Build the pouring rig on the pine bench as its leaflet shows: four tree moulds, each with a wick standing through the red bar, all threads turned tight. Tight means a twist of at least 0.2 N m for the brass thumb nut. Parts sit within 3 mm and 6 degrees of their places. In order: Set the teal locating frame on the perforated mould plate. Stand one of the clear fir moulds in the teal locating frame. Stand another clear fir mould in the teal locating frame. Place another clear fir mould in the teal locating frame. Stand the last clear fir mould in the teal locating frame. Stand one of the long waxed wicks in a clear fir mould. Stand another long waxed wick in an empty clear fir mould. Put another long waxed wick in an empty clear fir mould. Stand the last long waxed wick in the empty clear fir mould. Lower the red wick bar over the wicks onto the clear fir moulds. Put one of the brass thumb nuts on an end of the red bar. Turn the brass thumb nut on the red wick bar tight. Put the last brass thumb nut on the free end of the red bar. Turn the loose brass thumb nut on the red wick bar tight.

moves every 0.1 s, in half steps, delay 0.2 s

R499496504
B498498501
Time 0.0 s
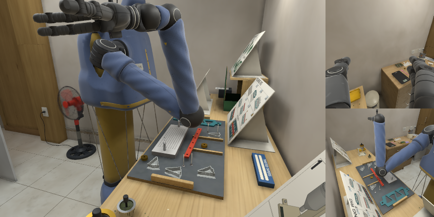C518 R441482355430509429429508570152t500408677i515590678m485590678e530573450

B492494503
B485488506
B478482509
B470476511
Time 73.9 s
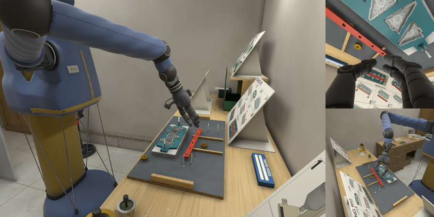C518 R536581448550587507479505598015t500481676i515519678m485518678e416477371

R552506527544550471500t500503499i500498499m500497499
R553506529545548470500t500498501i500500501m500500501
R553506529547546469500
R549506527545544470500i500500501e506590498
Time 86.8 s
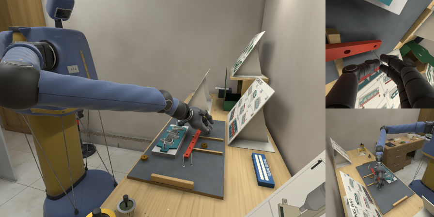C518 R556591462567551554490434575000t500490676i515509678m485510677e406518362

R500496503500498500500
R500498503
hold
hold
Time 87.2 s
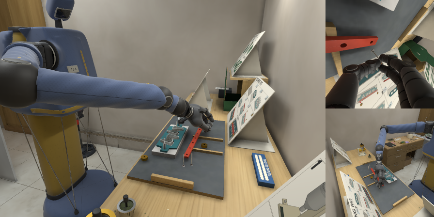C518 R556588462567551554489435575000t500492675i515508677m485507677e406517362

R489476499498504501500e492484494
R475458495498512501500e481476487
R444454487497526505500e457474473
R415462477495540509500e441476466
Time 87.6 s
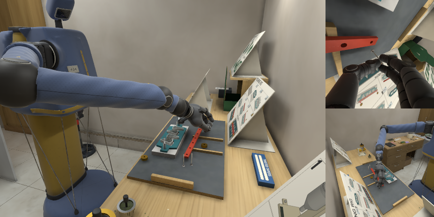C518 R555587462567551553490435575000t500492675i515508677m485507677e405516361

R399468473495548509500e441474466
R395474471496550508500e448476473
R392486470498552504500i500497499e456484479
R395486471497552500500e473482486
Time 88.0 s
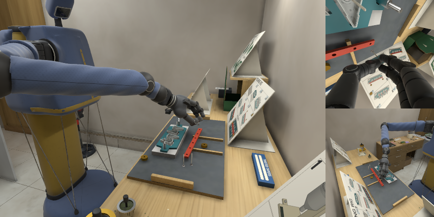C518 R539578456576556533514436576000t500492675i515508677m485507677e394509355

R403498474499548498500e489490493
R420502479499540498500
R450512487499526498500
R481522495497512500500
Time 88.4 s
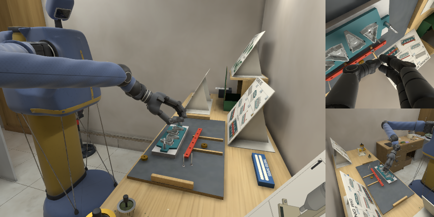C518 R517577449583556503540436566000t500492675i515507677m485507677e387506352

R496520501
R500506503498502501500
hold
hold
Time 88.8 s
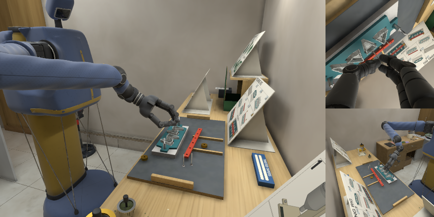C518 R510580446583555493547436561000t500492675i515507677m485507677e388508352

hold
hold
hold
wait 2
R495508504500500497500
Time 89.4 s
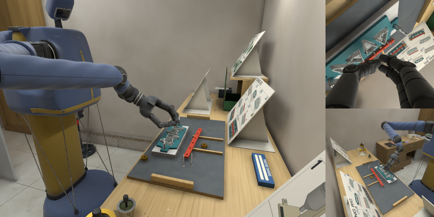C518 R510580447583555492548437561000t500492675i515507677m485507677e389507353

R494520502499500496500
R496522501
R497518503e488514495
R498512504
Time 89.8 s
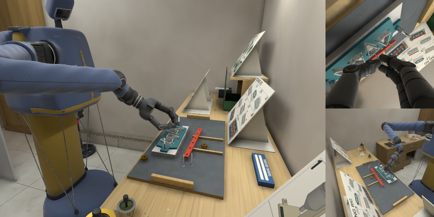C518 R510583446584554492547436561000t500492675i515507677m485507677e388510352

R498506504
R498502504
hold
hold
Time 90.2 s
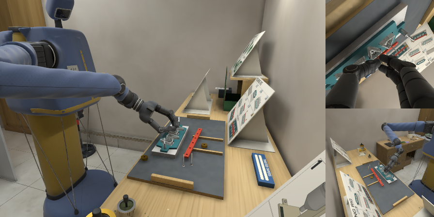C518 R510586446584554492547436561000t500492675i515507677m485507677e387512352

R500498503
Rt500502500
hold
Ri500497499
Ri500496499
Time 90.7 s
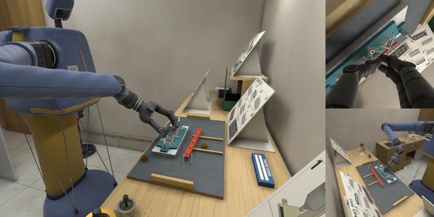C518 R510587446584554492547436561000t500492675i515507677m485507677e387513352

Rt500502499m500498500
Ri500497499m500499500
Rt500501500i500499500
Rt500499500i500501500m500501500
Rt500498500i500502500m500503500
Rt500496500i500504500m500504500
Rt500495500i500505500m500505500
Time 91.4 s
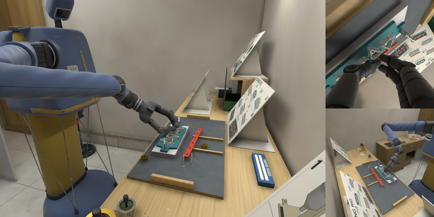C518 R510587447584554492547436561000t500492676i515508678m485507677e387513352

Rt500492500i500507500m500507500
hold
hold
Rt500497501m500502501
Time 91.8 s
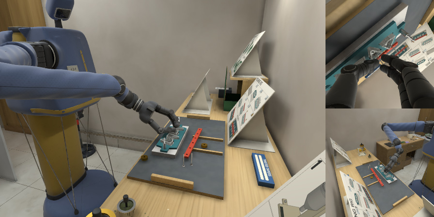C518 R510587446584554492547436561004t500486676i515513678m485512677e387513352

R498494501t500497501
R498472501t500496501
R499450496500498500500t500497501
R505444465500492500500t500500501
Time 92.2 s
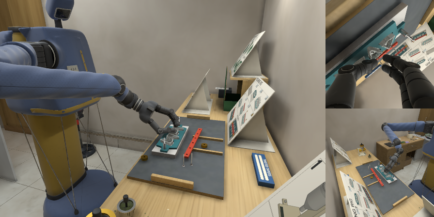C518 R510586446584554492547436561011t500483676i515517678m485516678e387513352

R512450430501486502500t500501500e401476463
R514466402501480502500e376486461
R516480388500474503500e372498466
R518490381500472500500e380506472
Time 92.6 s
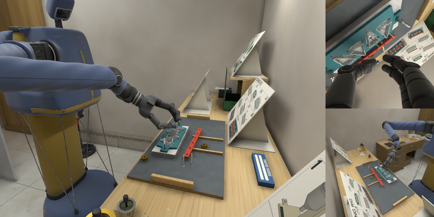C518 R511576438584554497544436563013t500481677i515517678m485517678e376507348

R518496381500474497500
R518502381500474497500
R518508384500474497500
R514524402500478497500e465506495
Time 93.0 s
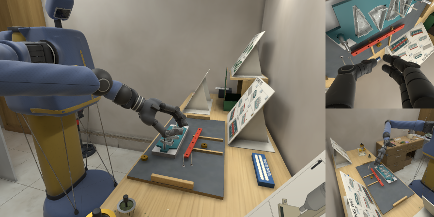C518 R515574414583555513531437571013t500481677i515517678m485516678e353507343

R508542428500484497500
R505546462
R501542486
R500524500500500500500
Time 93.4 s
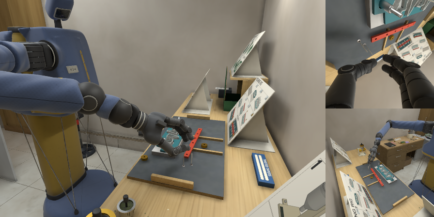C518 R518580393580554526518436575013t500481677i515517678m485516678e346509342

hold
hold
hold
hold
hold
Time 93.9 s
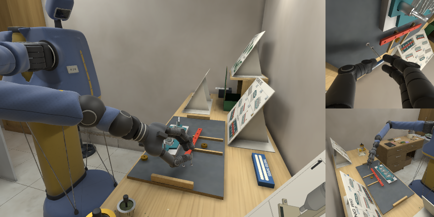C518 R518586391580554527518436575013t500481677i515517678m485516678e346511342

hold
R509508505
R521518509
R525522511
R520516509
R509508505
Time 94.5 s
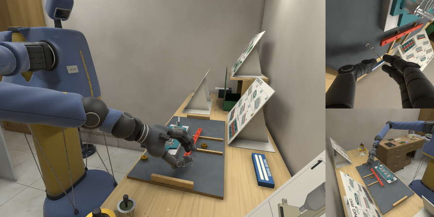C518 R520589391580554527518436575013t500481677i515517678m485516678e349512342

R501500504
hold
hold
hold
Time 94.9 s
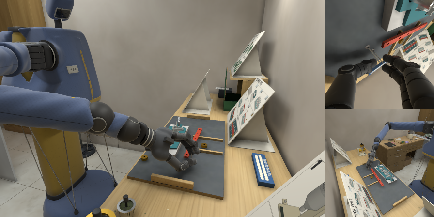C518 R523592392580554527518436575013t500481677i515517678m485516678e352513343

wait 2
Rt500505500i500495500m500495500
hold
Rt500505500m500495500
Rt500505500i500495500m500494500
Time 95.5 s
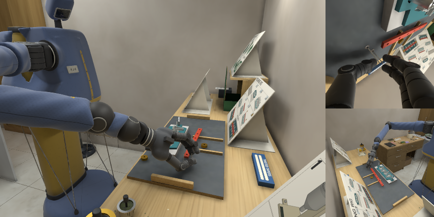C518 R523592392580554527518436575011t500482677i515516678m485516678e352513343

Rt500505500i500495500m500495500
Rt500505500i500495500m500496500
R500490503t500503499i500498499m500497499
R500478503t500505498i500496498m500495498
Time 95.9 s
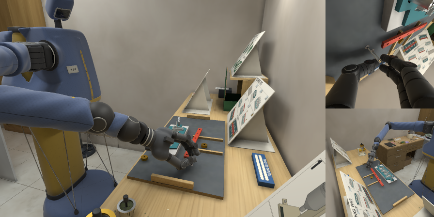C518 R523592392580554527518436575000t500489677i515510678m485509678e352513343

R498474501m500496498e497492500
Re503492500
Ri500497499
hold
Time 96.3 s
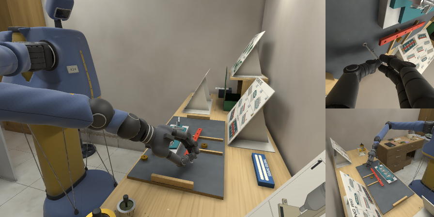C518 R523589392580554527518436575000t500492676i515508677m485506677e352512343

hold
hold
R495474509500502500500
R490454522500506500500
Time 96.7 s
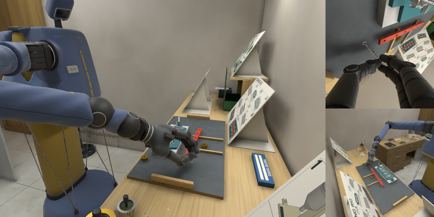C518 R523588392580554527518436575000t500492676i515508677m485506677e352511343

R478448552498516501500
R469456581498524504500
R463464602498530504500e525486505
R459472607498534504500e545482504
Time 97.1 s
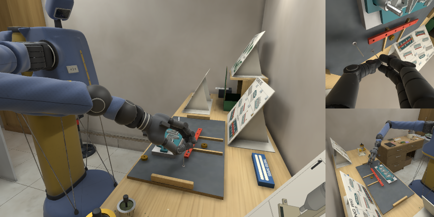C518 R520580400582554520525436573000t500492676i515507677m485506677e350510342

R459482610498534504500e570488512
R458492608498534501500e591492518
R461502597499530498500e599494524
R470508580499524498500
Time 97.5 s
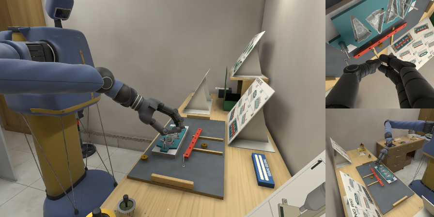C518 R511575422583556500543437565000t500492676i515507677m485506677e360506344

R481520549498516501500
R493524519
R497516505498502501500
hold
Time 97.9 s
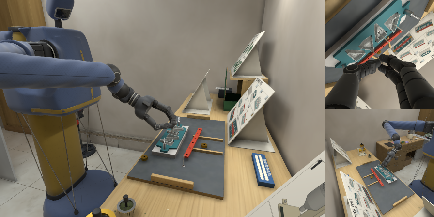C518 R506579435582555487552437558000t500492676i515507677m485506677e379506349

hold
hold
hold
hold
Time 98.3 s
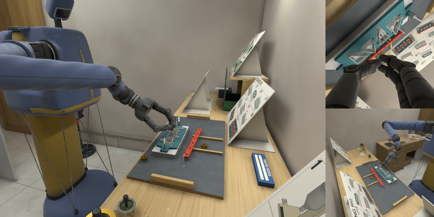C518 R506580435582555487552437558000t500492676i515507677m485506677e380507349

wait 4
R500508503500500497500
R498518501
R497522500
R498518501
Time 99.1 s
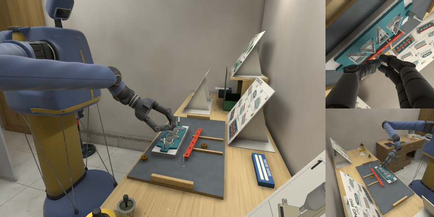C518 R506581435582555486552437558000t500492676i515507677m485506677e380508349

R498514504e491510495
R498506504
hold
hold
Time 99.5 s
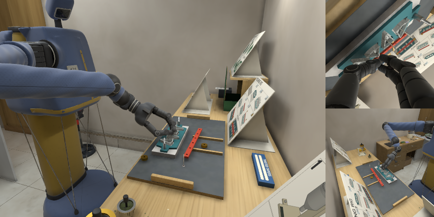C518 R506586435583555486551437558000t500492676i515507677m485506677e379511349

R500498503
hold
hold
hold
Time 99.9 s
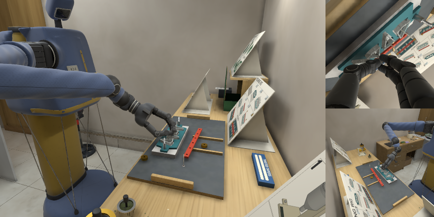C518 R506586435583555487551437558000t500492676i515508677m485506677e378511349

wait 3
Rt500502499i500498499m500499499
Rt500499500i500499500m500499500
Rt500498500i500502500m500502500
Rt500497500i500503500m500503500
Rt500496500i500504500m500504500
Rt500492500i500508500m500509500
Rt500493500i500506500
hold
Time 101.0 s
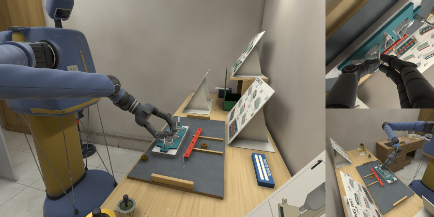C518 R506587435583555487551437558000t500488676i515511678m485509677e378511349

Rt500497501m500503501
Ri500501501m500502501
R498484501t500497501
R498462501i500501500
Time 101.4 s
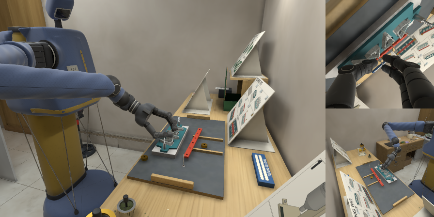C518 R506586435583555487551437558010t500483676i515516678m485516678e378511349

R500444484500504500500t500499500
R504440455500508500500e475464489
R507450424500512500500t500501500e456468485
R509472401501514502500e441484482
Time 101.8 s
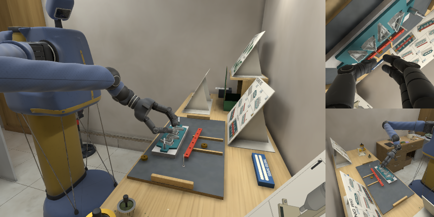C518 R506578432583554485552436557014t500481677i515517678m485517678e378508349

R511492392500516500500e439500483
R511504389500516500500
R507520403500514500500
R506538422499512498500
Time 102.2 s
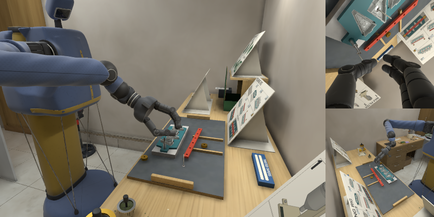C518 R508574409581555477558436551013t500482677i515517678m485517678e367503345

R503550451499508498500e476524496
R500548479499504498500
R499532498
R497512503
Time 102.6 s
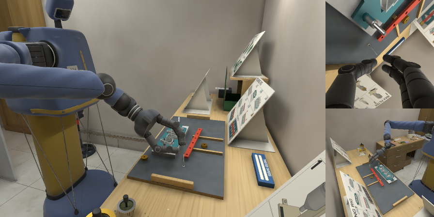C518 R510583394579555471561436546013t500482677i515517678m485517678e360507344

hold
hold
hold
hold
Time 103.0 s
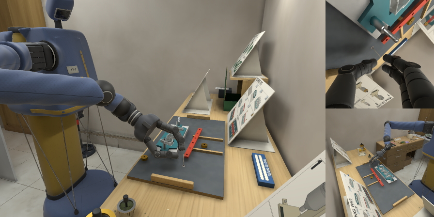C518 R509586393579554471561436547013t500482677i515517678m485517678e359510344

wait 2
R510508499
R520518496
R523522494
R520516496
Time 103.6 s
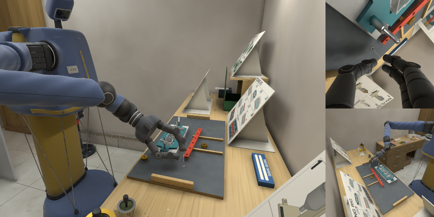C518 R511588393579554471561436546013t500482677i515517678m485517678e360510344

R510506499
hold
hold
hold
